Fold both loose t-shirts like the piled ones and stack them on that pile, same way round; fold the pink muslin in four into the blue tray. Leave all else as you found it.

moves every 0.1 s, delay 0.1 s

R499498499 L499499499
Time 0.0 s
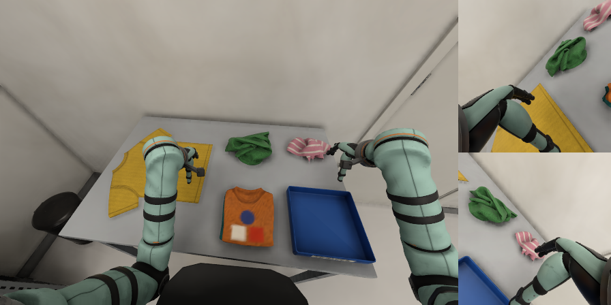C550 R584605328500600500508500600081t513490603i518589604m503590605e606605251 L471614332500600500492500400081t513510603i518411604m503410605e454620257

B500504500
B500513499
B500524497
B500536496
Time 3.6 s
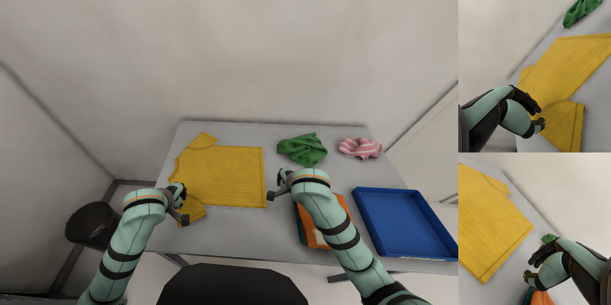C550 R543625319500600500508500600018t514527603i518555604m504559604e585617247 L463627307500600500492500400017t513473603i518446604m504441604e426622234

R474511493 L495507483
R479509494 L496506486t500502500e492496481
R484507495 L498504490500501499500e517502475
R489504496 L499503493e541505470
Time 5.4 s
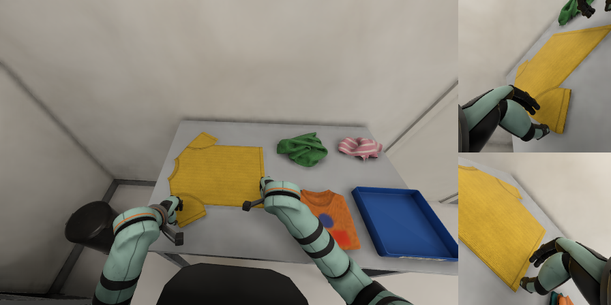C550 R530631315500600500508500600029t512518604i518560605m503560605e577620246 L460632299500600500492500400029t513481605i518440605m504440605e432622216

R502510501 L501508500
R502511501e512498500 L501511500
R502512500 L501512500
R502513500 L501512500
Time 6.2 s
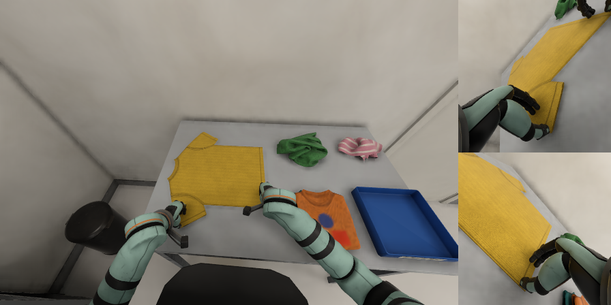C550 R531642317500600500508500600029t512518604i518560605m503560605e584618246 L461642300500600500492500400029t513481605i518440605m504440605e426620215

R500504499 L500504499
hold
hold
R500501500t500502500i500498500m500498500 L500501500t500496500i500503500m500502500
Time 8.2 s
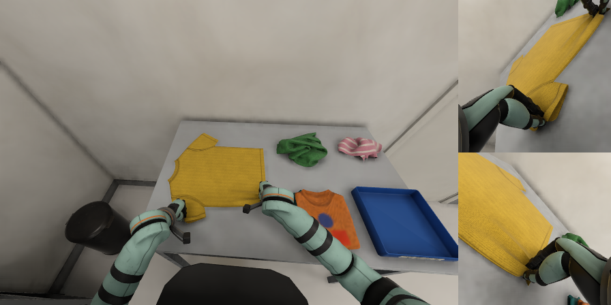C549 R532645320500600501508499600000t513530605i518543606m503542606e584618248 L461645303500600500492500400000t512468606i518458605m503458605e426621217

Rt501517493i499489495m500495497 Lt505462478i496523487m501512493
Rt503530486i497480490m501490494 Lt505464480
Rt505537479i496475486m501487492 Lt505466480
Ri495477487m502488493
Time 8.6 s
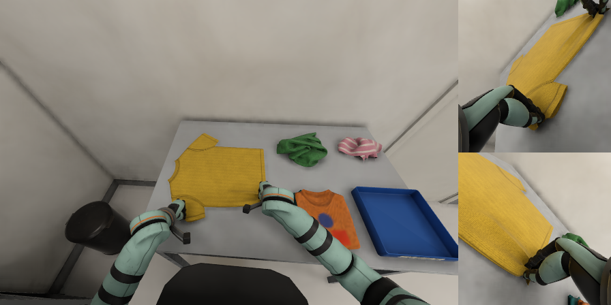C549 R532645320500600501508499600000t513531605i519541605m502541605e584618248 L461645303500600500492500400000t511461604i518463603m504457605e426621217

R500501500 L500500500m501513493
R500499500i496477486 L500495501
R500497500 L500489502
R501494501 L500483504
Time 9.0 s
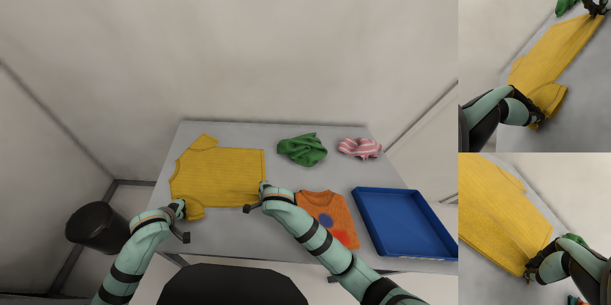C550 R532645320500600500508500600000t513531605i518541605m503541605e584618247 L461644303500600500492500400000t511459604i518463604m503457606e426621217

R501492501 L500480505m502514492e502503513
R500491501 L501479506e497502519
R499491501 L501480508e498502521
R500492502 L501480511t507469482e505503522
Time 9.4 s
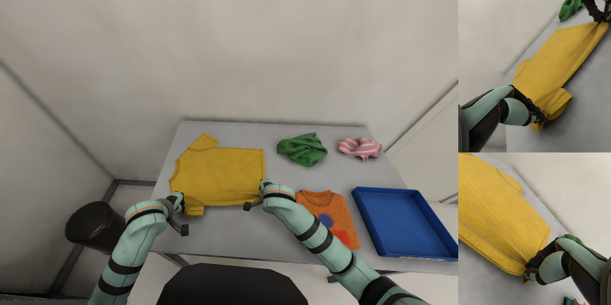C550 R532642320500600500508500600000t513531605i518541605m503541605e583618248 L462636306500600500492500400000t510458603i518464603m502456606e427622223

R500493503 L501481513e508503523
R501493504 L501482515e503502527
R501494504 L501484517e499500529
R500495505 L501486517m502515492
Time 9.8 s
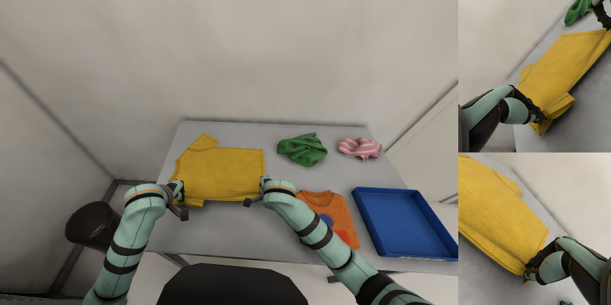C550 R532639322500600500508500600000t513531605i518541605m503541605e582617250 L462628312500600500492500400000t510457603i518463603m502456606e429623234

R500495504 L501489514
R500497503 L501492511e499498516
R500498501 L501494507501500500500m501515491e494498513
R500498500e503498504 Le496499506
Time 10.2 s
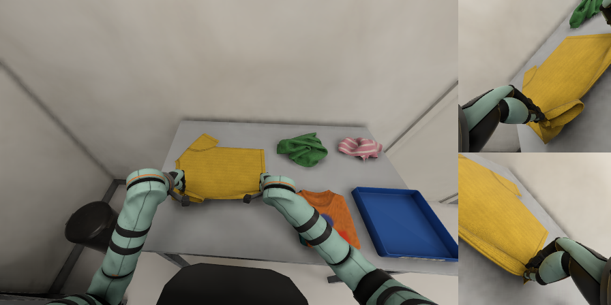C550 R532638324500600500508500600000t513531605i518541605m503541605e582617251 L462624318500600500492500400000t511458604i518463603m504456607e430623243

Re503498503
hold
hold
hold
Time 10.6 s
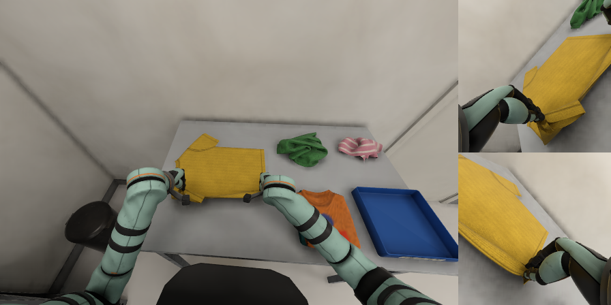C550 R532638324500600500508500600000t513531605i518541605m503541605e582616252 L462624319500600500492500400000t510457603i518464603m503456607e429622244

hold
L500498499
hold
hold
hold
hold
L500498499
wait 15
R501498501499500500500 L501497504498500500500e501499509
R501498504497500500500 L501495510497500500500e501497519
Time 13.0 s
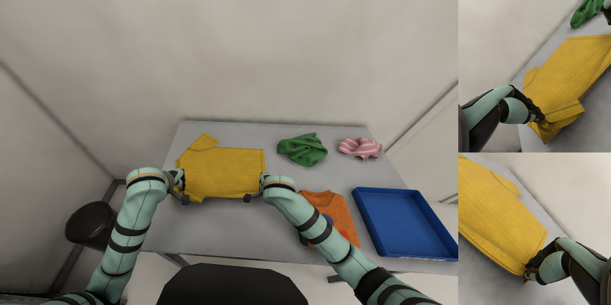C550 R532638324500600500508500600000t513531605i518541605m503541605e582616252 L462624319500600500492500400000t510457603i518464603m503456607e429622244

R501497507495500500500 L501494517496500501500e501495527
R500497508494500501500 L502494521495500501500e506494531
R500497509494500501500 L502495524494500500500e510492531
R501497509494500500500 L502497525493500500500e506490531
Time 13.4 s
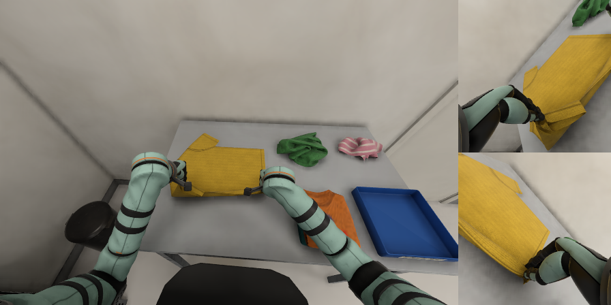C550 R532637327500600493508507599000t513531605i518541605m503541605e580616256 L463622326499600494492494401000t510457603i517464603m503455607e430620255

R501497508494500500500 L502498525494500501500e504488531
R501498508494500501500 L502500524494500501500e505488527
R501499508494500501500 L502503525494500500500
R501500507494500500500 L502507525495500500500t502507502i500494503m500502499
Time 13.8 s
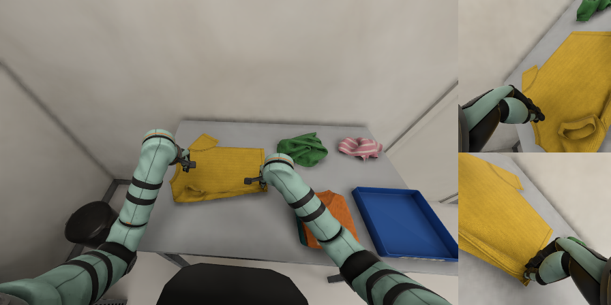C550 R532637331499599484508516598000t513531605i518541605m503541605e577614261 L464622337499598483492483402000t510456603i517465603m503456606e433616268

R501500507494500500500 L502510524495500501500
R501500507494500501500 L502512523495500501500
R500501506494500501500 L502513522495500500500
R501501506494500500500e500491514 L502513521494500500500t502503501i501498501
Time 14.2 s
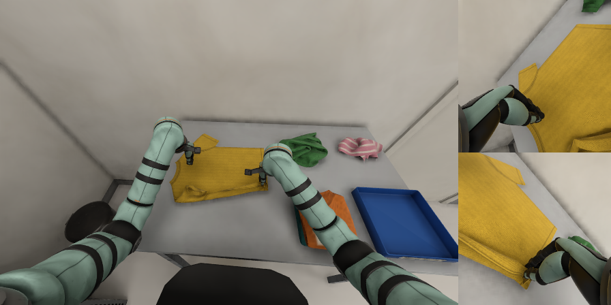C550 R533638334498597474508526596000t513531605i518541605m503541605e574612265 L465627348498596473492473404000t510459604i518461605m503456607e435610278

R501502506494500500500e504489516 L502514520494500501500t502503500m500502499
R501503506494500501500e502490514 L501515519495500501500t501504500i501497501
R501502505494500501500e499492512 L501515517495500500500t501505501i501497501m500501499
R501502504495500501500 L500514514496500500500t501504501
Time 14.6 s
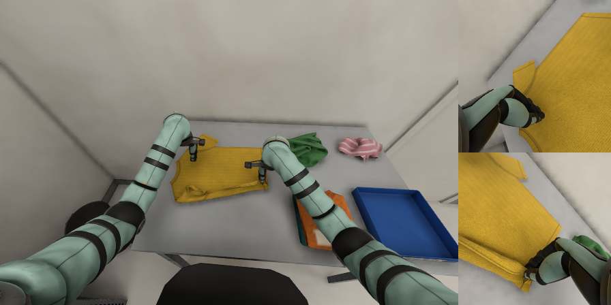C550 R533640337497593464507536593000t513532605i518541605m503541605e574608271 L466634357497593463492463407000t510459603i518461605m503456607e437604286

R501502502496500500500 L500511509498500501500t501502500i501498501m500502499
R500500501498500500500 L500507505499500501500i501498501
R500499500499500500500 L500502502499500500500t500503500i502497501m500502499
Lt500502500i502497501
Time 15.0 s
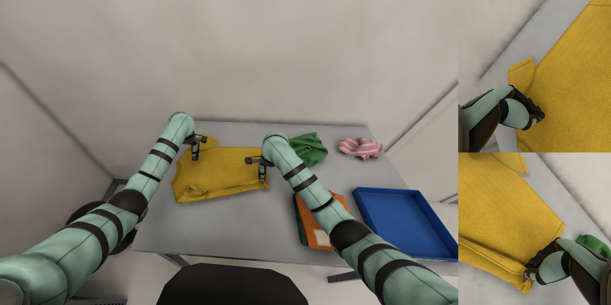C550 R533641338497591459507542591000t513532605i518541605m503540605e573606274 L466639362496591458492458410000t510459602i519461604m502456606e439599291

Li501498501
Lt500501500
Li501497501
L500495495502500500500t499509502i502492503m500495501
L500491489504500500500t499522503i503480504m499482502
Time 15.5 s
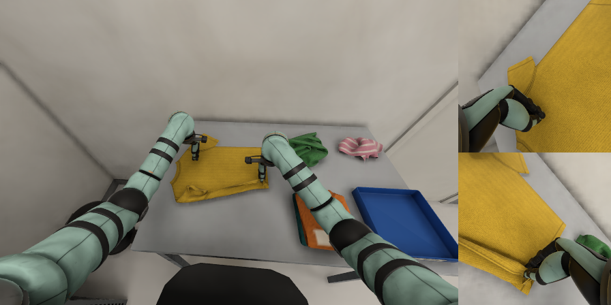C550 R533641338497591458507542591000t513532605i518541605m503540605e573605274 L466639362497591458493458410000t510460601i519461604m502457606e439599291

L500488484505500500500t499530501i502471502m498473501
L500487480505500500500t501524500i500476500m501481499
L500487476506500499500m502489498
L501489475507500499500i498492497
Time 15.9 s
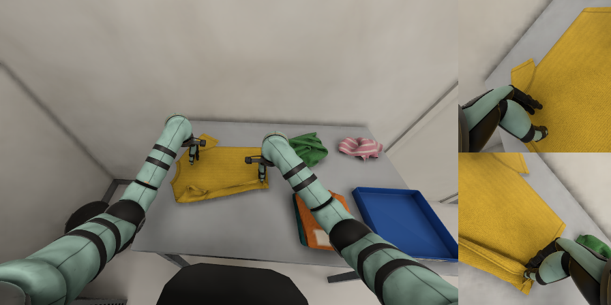C550 R533641338497591458507542590000t513532605i518541605m503540605e573606274 L466635356497594465493465407038t510486604i522437609m501434607e436605285

L501492474508500499500t501502500i498497498
L500495473508501499500t501500501
L500498471508502499500i499500500
L501500469509502499500i499500500
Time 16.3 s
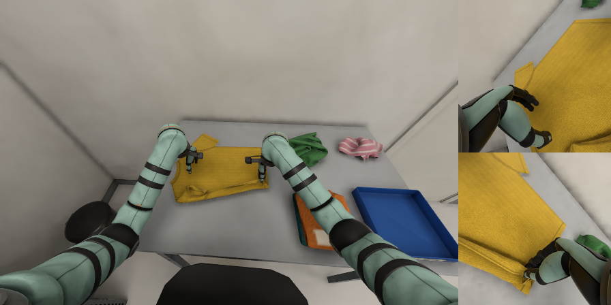C550 R533641338497591458507542590000t513532605i518541605m503540605e573605274 L466632345498597477492477403049t511491604i519430606m503430606e433613273

L501503470509502499500t501500500m500501499
L501505472508503499500t501500500i499501499e482508470
L501506477507503499500e482504474
L500509483506503499500
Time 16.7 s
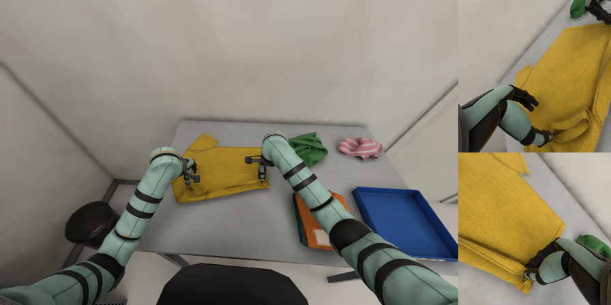C550 R533641338497591458507542591000t513532605i518541605m503540605e573605274 L466633333499600491488491401048t512491604i518430606m503431605e426618258

L500514489504503500500
L500518492503502500500
L500516495502501499500
L500511497502501499500
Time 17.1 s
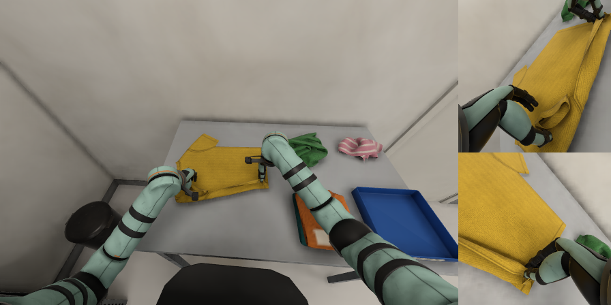C550 R533641338497591458507542591000t513532605i518541605m503540605e573605274 L466640328499600499484499401048t512491604i518431605m503431605e421619250

L500505499501501500500
hold
hold
hold
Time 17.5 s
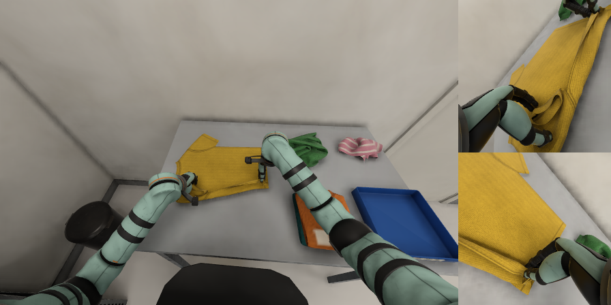C550 R533641338497591458507542591000t513532605i518541605m503540605e573605274 L466643328500600500483500402048t512491604i518431605m503431605e419619248

hold
hold
L501498499
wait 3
L500498500t500495500i500505500m500505500
L501498501
L501499502t500495500i500505500m500505500
L501499502t500496500i500505500m500505500
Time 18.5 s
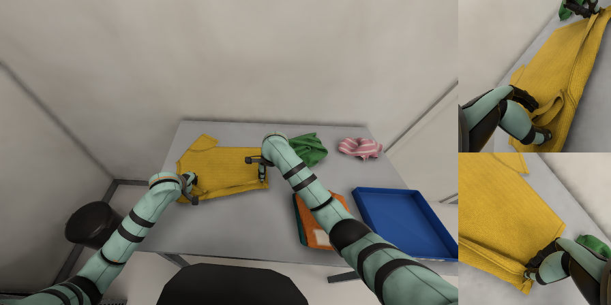C550 R533641338497591458507542591000t513532605i518541605m503540605e573605274 L466643328500600500483500402041t512488604i518434605m503434605e419619248

L500498502t500496500i500504500m500505500
L500498502t500496500i500504500m500505500
L501498502t500496500i500504500m500505500
L501498502t500496500i500504500m500505500
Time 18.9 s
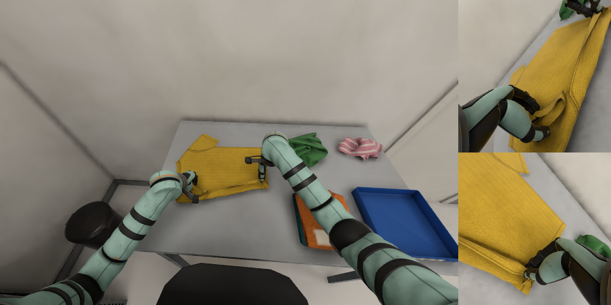C550 R533641338497591458507542591000t513532605i518541605m503540605e573605274 L467643330500600500483500402031t512484604i518440605m503440605e420619249

L500499502t500496500i500504500m500505500
L500499502t500496500i500504500m500505500
L501498502t500496500i500504500m500505500
L501498502t500496500i500504500m500505500
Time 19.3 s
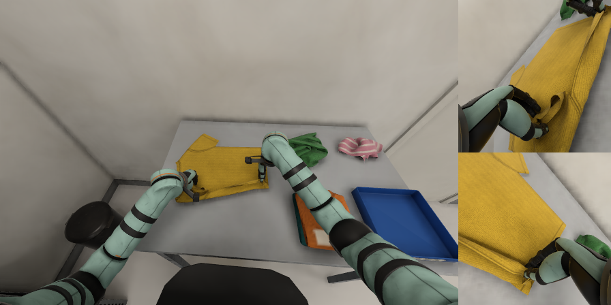C550 R533641338497591458507542591000t513532605i518541605m503540605e573605274 L467643331500600500483500402021t513479604i518444605m503446605e420619251

L501499502t500496500i500504500m500505500
L501499502t500496500i500504500m500505500
L500498502t500496500i500504500m500505500
L500498502t500496500i500504500m500505500
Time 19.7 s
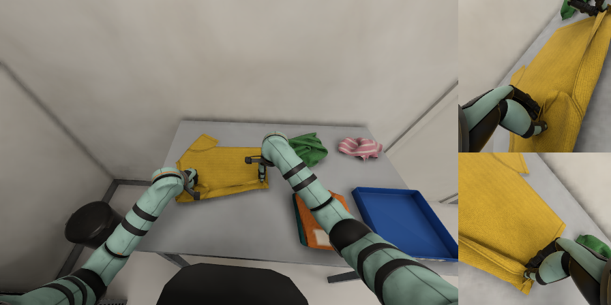C550 R533641338497591458507542591000t513532605i518541605m503540605e573605274 L467643332500600500483500402011t513475604i518449605m503452605e420619252

Lt500495500i500505500m500505500
Lt500495500i500505500m500505500
Lt500495500i500505500m500505500
Lt500495500i500505500
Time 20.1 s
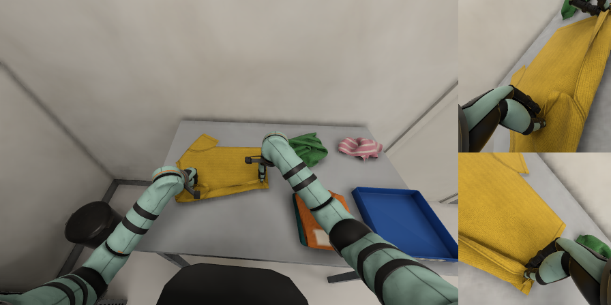C550 R533641338497591458507542591000t513532605i518541605m503540605e573605274 L467643333500600500483500402001t513470605i518454605m503458606e420618252

Lt500493499i500506498
Lt500492499i500506498
Lt500492498i499504499m501504498
Lt501486496i499506498m501506497
